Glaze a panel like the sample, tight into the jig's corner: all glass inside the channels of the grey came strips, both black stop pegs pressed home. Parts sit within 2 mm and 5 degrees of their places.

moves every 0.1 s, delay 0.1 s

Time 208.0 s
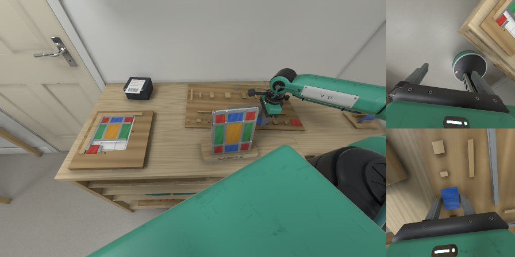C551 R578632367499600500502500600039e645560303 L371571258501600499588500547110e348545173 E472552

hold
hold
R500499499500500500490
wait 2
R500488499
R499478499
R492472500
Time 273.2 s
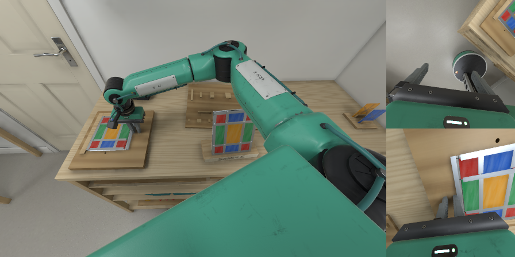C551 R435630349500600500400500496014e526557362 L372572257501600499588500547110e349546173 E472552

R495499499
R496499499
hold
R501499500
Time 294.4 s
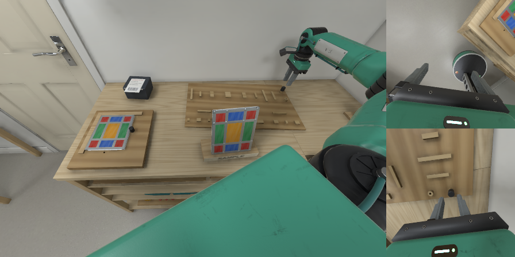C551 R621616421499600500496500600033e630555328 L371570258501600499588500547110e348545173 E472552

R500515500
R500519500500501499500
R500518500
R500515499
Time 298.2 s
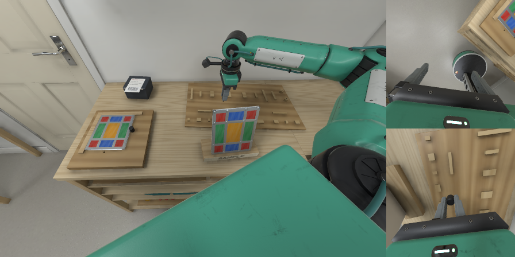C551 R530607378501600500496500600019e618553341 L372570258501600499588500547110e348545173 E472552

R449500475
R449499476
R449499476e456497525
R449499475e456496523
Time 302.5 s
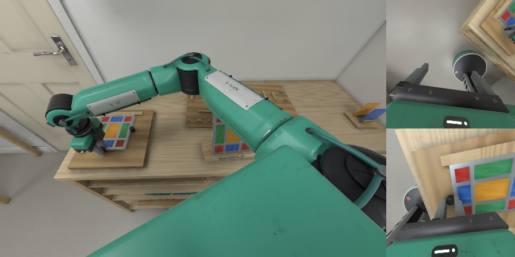C551 R411626322500600501496499600019e500560351 L372570258501600499588500547110e349545173 E472552

R502509499
R502510499
R502508499
hold
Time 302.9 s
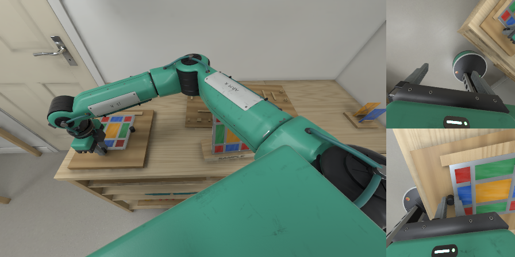C551 R411627323500600501496499600019e500561351 L372571258501600499588500547110e348545174 E472552

hold
R502504499
R502502499
R502499499
R502498499
R502497499
hold
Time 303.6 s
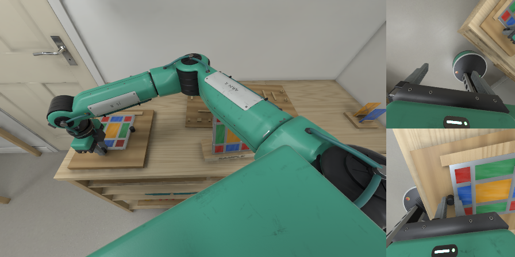C551 R411627322500600500496500600019e500561350 L372570258501600499588500547110e349545173 E472552

hold
R502499499
hold
hold
hold
R501499500500500500500
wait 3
R501499500500500500514
hold
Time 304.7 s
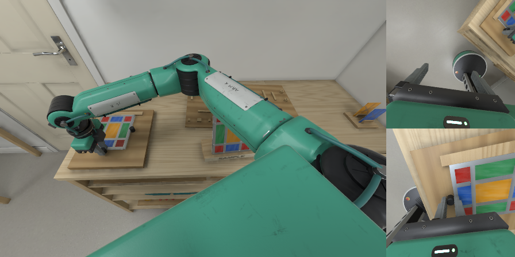C551 R411627322500600500496500600019e500561351 L372570258501600499588500547110e349545173 E472552

hold
R502499499
hold
hold
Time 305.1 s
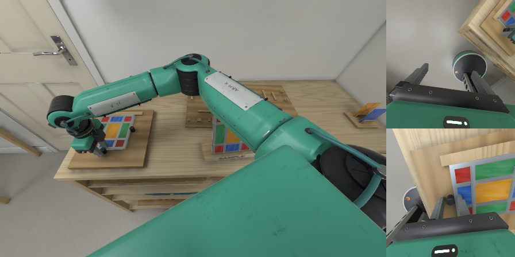C551 R411627322500600500496500600033e500561351 L372570258501600499588500547110e349545173 E472552

R501497500
R501488499
R502477499
R504471501
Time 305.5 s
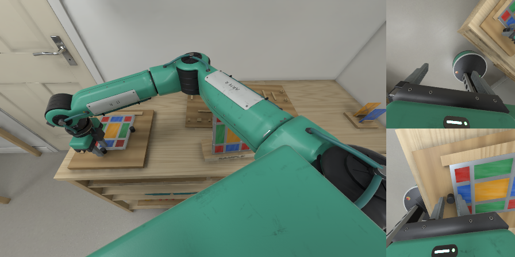C551 R411624322500600500496500600033e500560351 L372570258501600499588500547110e349545173 E472552

R508472504
R516476509
R525480514
R535483521499500500500
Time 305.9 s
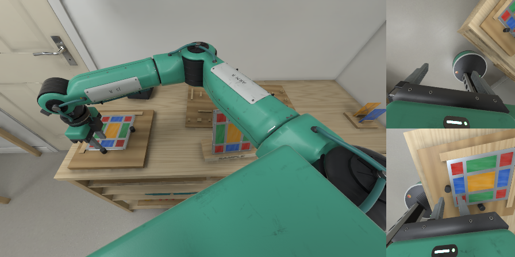C551 R416614325500600501496499600033e504554353 L372571258501600499588500547110e349545173 E472552

R541484525
R545486527
R546488527
R546490527
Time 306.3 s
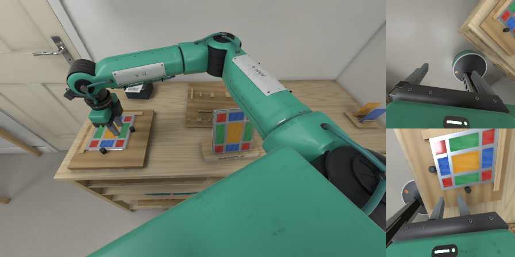C551 R432608335499600500496500600033e520551360 L372570257501600499588500547110e349545173 E472552

R545491527
R544491526
R543491525
R538492522
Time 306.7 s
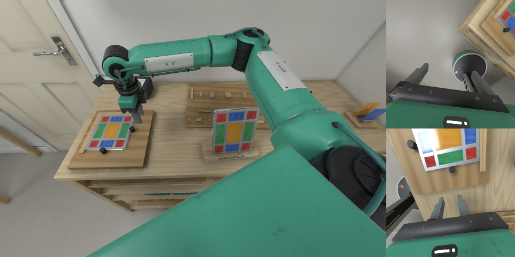C551 R450604347499600500496500600033e540550365 L372570257501600499588500547110e348545173 E472552

R531494518
R521496512
R513497507
R507498503
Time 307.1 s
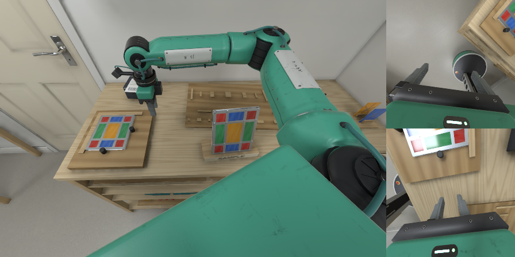C551 R461602354500600500496500600033e554549365 L372570257501600499588500547110e348545173 E472552

hold
hold
hold
hold
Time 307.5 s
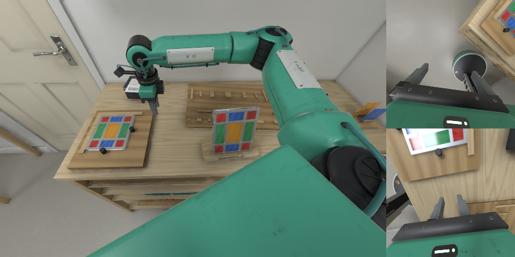C551 R462602354500600499496500600033e555549365 L372570257501600499588500547110e348545173 E472552

hold
hold
hold
hold
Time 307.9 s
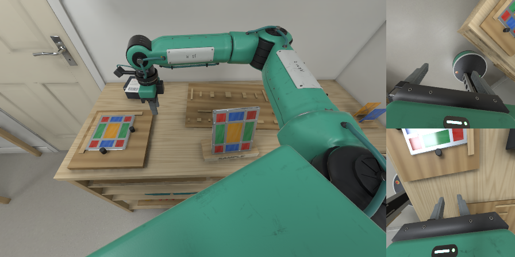C551 R462602354500600500496500600033e555549365 L372570257501600499588500547110e348545173 E472552

done
